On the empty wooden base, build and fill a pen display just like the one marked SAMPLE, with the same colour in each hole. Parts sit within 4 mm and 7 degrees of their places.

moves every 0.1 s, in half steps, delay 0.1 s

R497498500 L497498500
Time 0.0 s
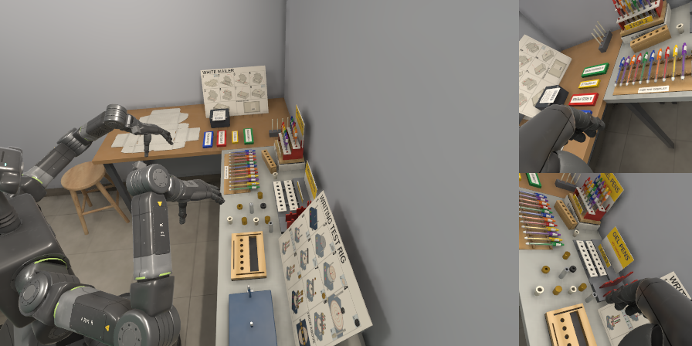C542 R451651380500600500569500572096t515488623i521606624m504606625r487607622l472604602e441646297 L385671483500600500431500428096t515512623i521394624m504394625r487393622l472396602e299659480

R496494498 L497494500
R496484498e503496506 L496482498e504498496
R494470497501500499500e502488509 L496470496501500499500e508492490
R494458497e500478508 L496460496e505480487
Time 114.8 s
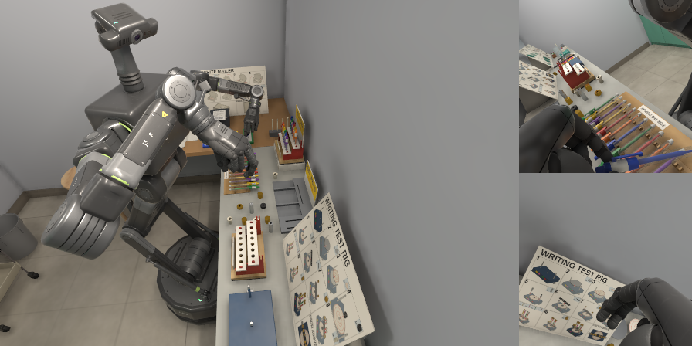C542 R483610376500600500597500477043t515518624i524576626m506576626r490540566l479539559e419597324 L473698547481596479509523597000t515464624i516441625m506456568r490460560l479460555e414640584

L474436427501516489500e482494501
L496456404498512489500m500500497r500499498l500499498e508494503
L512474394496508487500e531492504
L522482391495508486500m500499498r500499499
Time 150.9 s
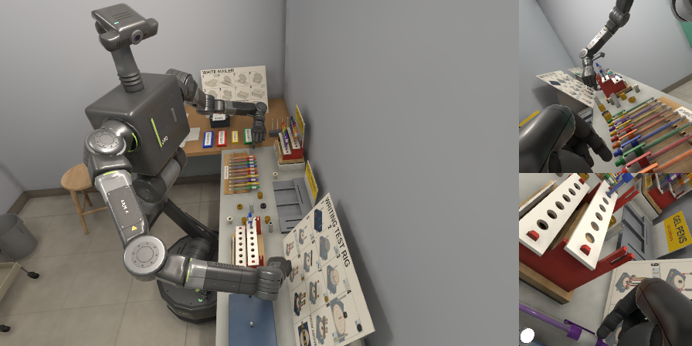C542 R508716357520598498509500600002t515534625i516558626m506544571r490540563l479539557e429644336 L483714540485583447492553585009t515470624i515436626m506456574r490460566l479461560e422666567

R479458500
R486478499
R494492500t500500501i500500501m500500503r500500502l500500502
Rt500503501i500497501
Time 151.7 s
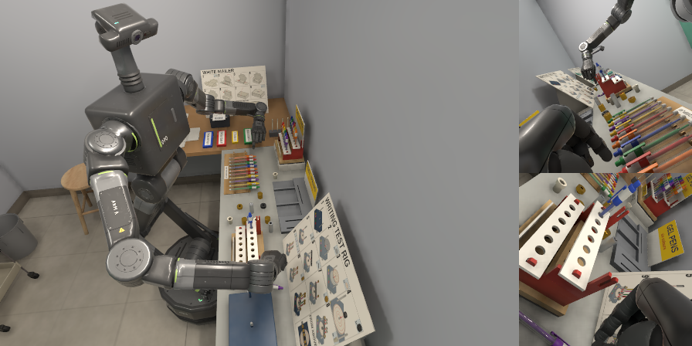C542 R505709358520598498509500600000t515540625i517553626m506544575r490540566l478539560e423640331 L483714540485583447492553585009t515470624i515436626m506456574r490460566l479461560e422666567

Rt500487500i498513500
hold
hold
hold
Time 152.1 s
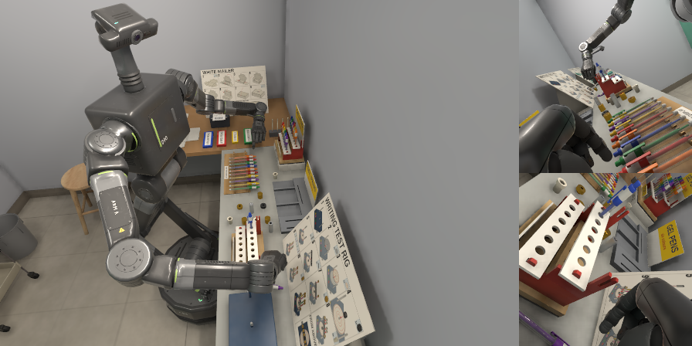C542 R505709358520598498509500600012t515527625i515566626m507544575r490540566l478539560e423641331 L483714540485583447492552585009t515470624i515436626m506456574r490460566l479461560e422666568

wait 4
R501504499
R507518496504502502500
R510534493506502503500
R513544491507502505500
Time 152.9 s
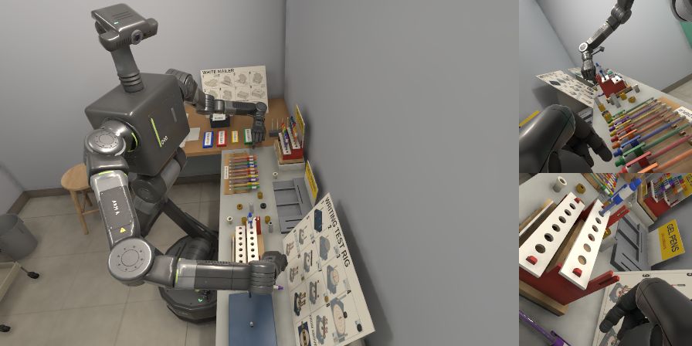C542 R505710358519598499510499600013t515527625i515566626m507544575r490540566l479539560e424642332 L483714540485583447492553585009t515470624i515436626m506456574r490460566l479461560e422666567

R515546492507502505500
R512546495506502503500
R510540496503502503500
R507534499501500501500
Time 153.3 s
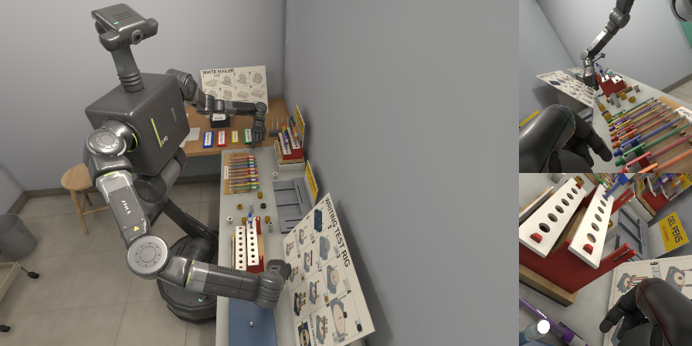C542 R508720356516599504511494599013t515527625i515566626m507544575r490540566l479539560e430647338 L483714540485583447492552585009t515470624i515436626m506456574r490460566l479461560e422666567

R506530500
R504528499
R501522499
R500510500
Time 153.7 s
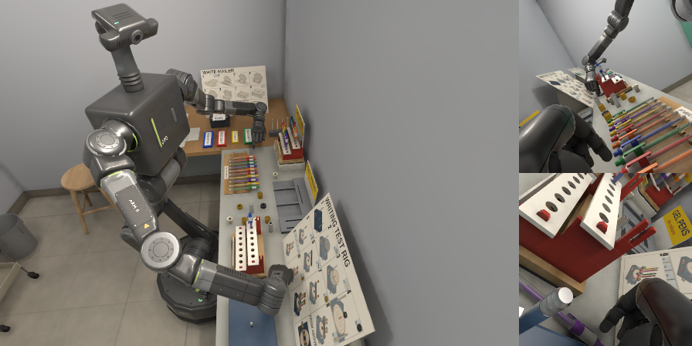C542 R509727356515599505511494599013t515527625i515566626m507544575r490540566l479539560e435650344 L483714540485583447492552585009t515470624i515436626m506456574r490460566l479461560e422666567

R500504500
hold
hold
R498502504493500501500t499500499e495490488
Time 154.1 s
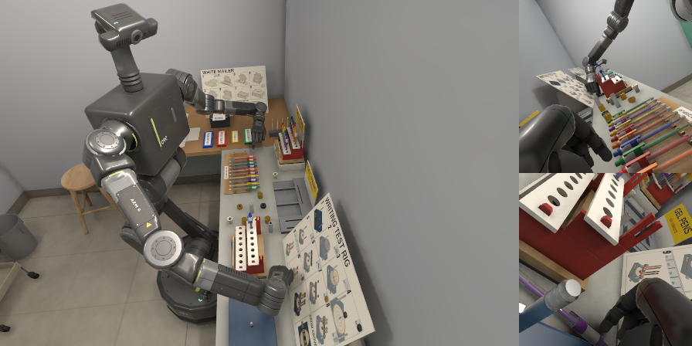C542 R510728356515599504511494599013t515527625i515566626m507544575r490540566l479539560e435651345 L483714540485583447492553585009t515470624i515436626m506456574r490460566l479461560e422666567

R498500507486500502500e491486484
R500500506487500501500
R500500500
hold
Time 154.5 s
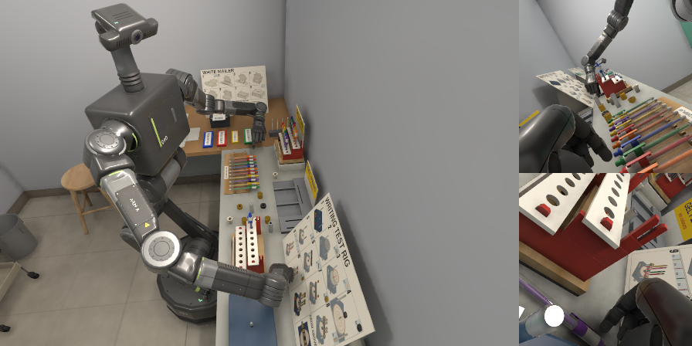C542 R510728357515599497511502599013t515527624i515566626m507544575r490540566l479539560e434649342 L483714540485583447492553585009t515470624i515436626m506456574r490460566l479461560e422666567

Rt500500501
Rt500501501i500496500
Rt501504500i501494500
Rt501506500i501493500
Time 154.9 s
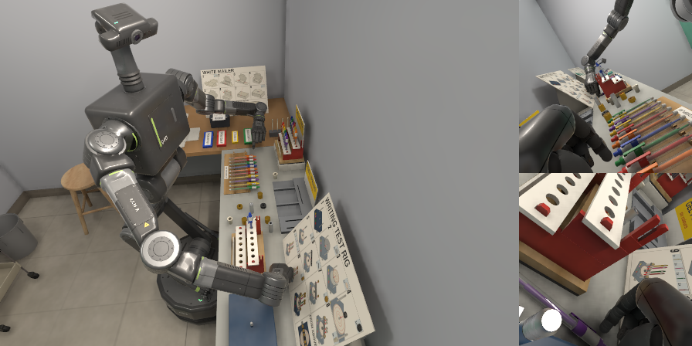C542 R510728357515599497511502599012t515527625i515565626m507544575r490540566l479539560e434649342 L483714540485583447492553585009t515470624i515436626m506456574r490460566l479461560e422666567

Rt500506500i501493500
Ri501493500
Rt500505500i501492500
Rt500505500i501493499
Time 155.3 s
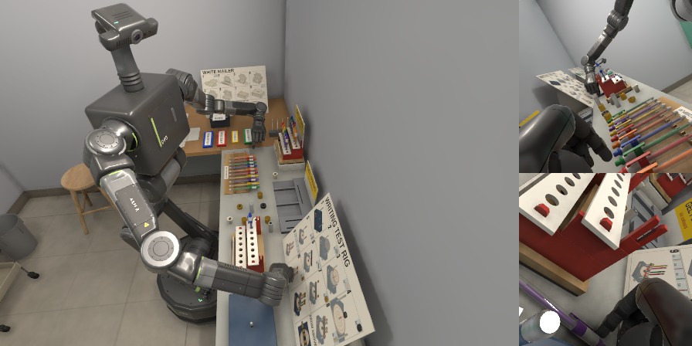C542 R510728357515599497511502599003t515533625i516559627m507544575r490540566l479539560e434649342 L483714540485583447492553585009t515470624i515436626m506456574r490460566l479461560e422666567

Rt500505498i501493497m500500499
Rt501509497i502489496m500500497r500500497l500500498
Ri502489496l501500497
Rm500500497r500500497
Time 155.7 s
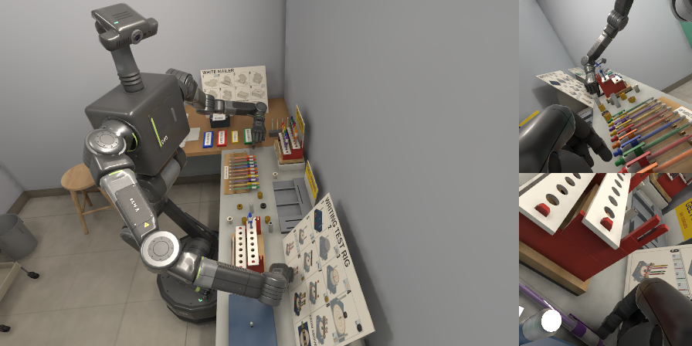C542 R510728357515599497512502599001t515534625i516557626m507544573r490540564l478539558e434649342 L483714540485583447492553585009t515470624i515436626m506456574r490460566l479461560e422666567

Rt501509497m500500497r500500497l501501497
Rm500500497
Rm500500497r500500497l500500498
R499500499m500500497r500500497l500500498
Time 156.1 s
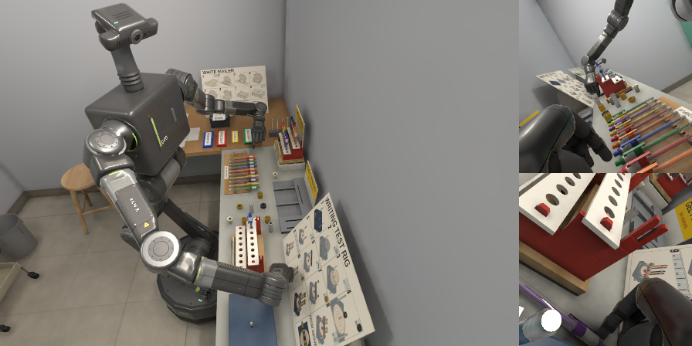C542 R510728357515599497512502599001t515534624i516557626m507544569r490540561l479540555e434649342 L483714540485583447492553585009t515470624i515436626m506456574r490460566l479461560e422666567

R499492499
R499478499m500500497r500501498l500501498
R499462499
R499452499m500500497r499501498l500501498
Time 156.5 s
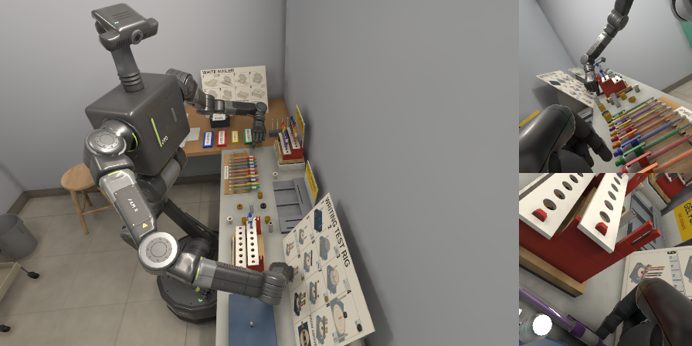C542 R510725357515599496511502599001t515534624i516557626m507544566r491541558l479541553e433648341 L483714540485583447492553585009t515470624i515436626m506456574r490460566l479461560e422666567

R499452499
R500456500
R500472500m500501499r500502499
R499490499501500501500
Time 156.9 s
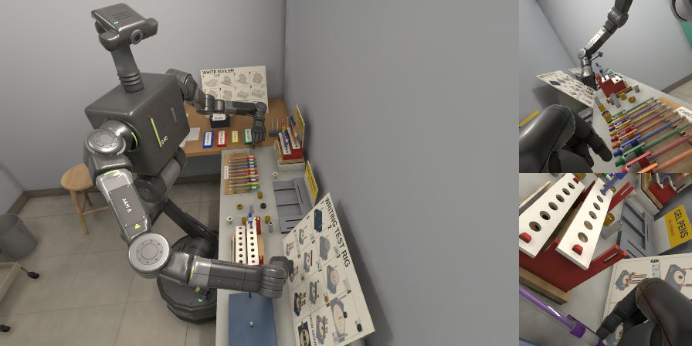C542 R510716357515599496512502599001t515534624i516557626m507544563r490541556l478541551e431644337 L483714540485583447492553585009t515470624i515436626m506456574r490460566l479461560e422666567

hold
R500500500
R500496500499500499500t501510497l500501500
R496486498495502494500i502489496
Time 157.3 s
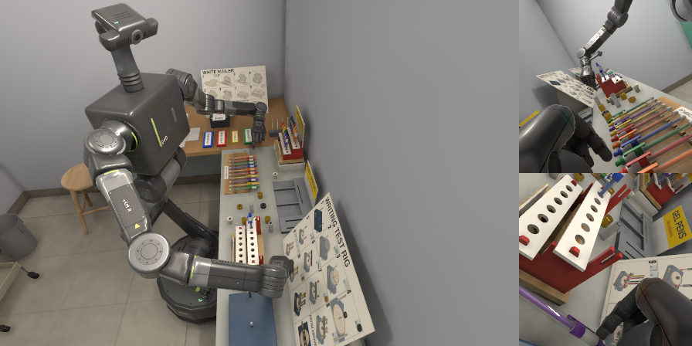C542 R510716357514599497511502599002t515534624i516557626m507545563r490543556l478541551e431644337 L483714540485583447492553585009t515470624i515436626m506456574r490460566l479461560e422666567

R492474497491504490500
R489458497485504484500e456468461
R486446497478506479500
R483438496476506476500
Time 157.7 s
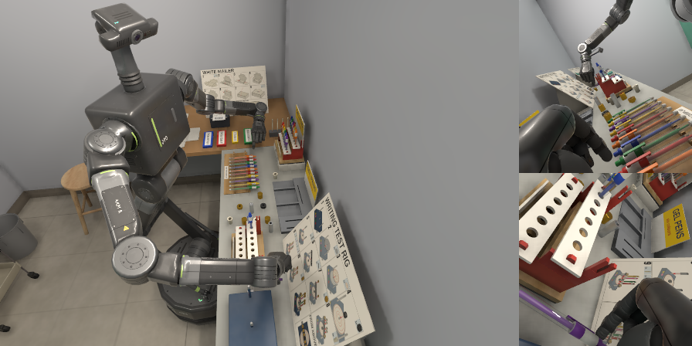C542 R509709356523597488514509599002t515534624i517556626m507545563r490543556l478542551e426640332 L483714540485583447492553585009t515470624i515436626m506456574r490460566l479461560e422666567

R480436499476506473500
R483434499474506472500
R483434499474508472500
R485436498476508473500
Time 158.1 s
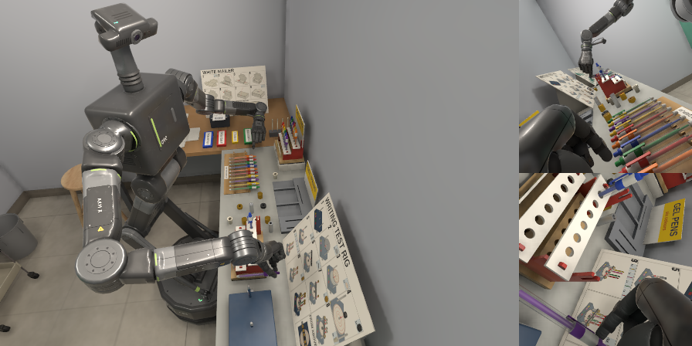C542 R506696355540586469523524594002t515534624i517556626m507545563r490543556l478542551e414632324 L483714540485583447492553585009t515470624i515436626m506456574r490460566l479461560e422666567

R485438498476506473500
R485438498476506473500
R485438498474506472500
R482450498474506472500
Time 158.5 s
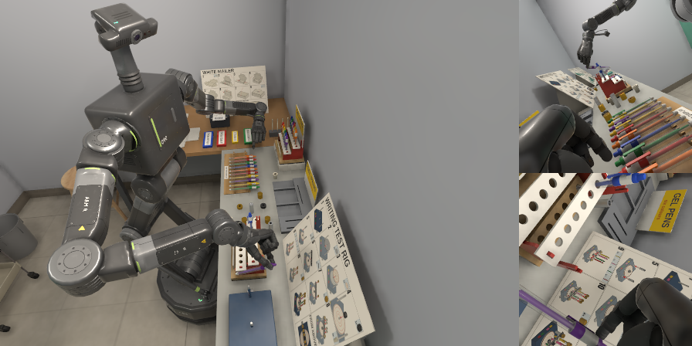C542 R503682354554570453533534588002t515534624i517556626m507545563r490543556l478542551e405626320 L483714540485583447492553585009t515470624i515436626m506456574r490460566l479461560e422666567

R477460502476506471500
R473476506477504469500t502510497
R471488510479500468500
R467504514480498467500
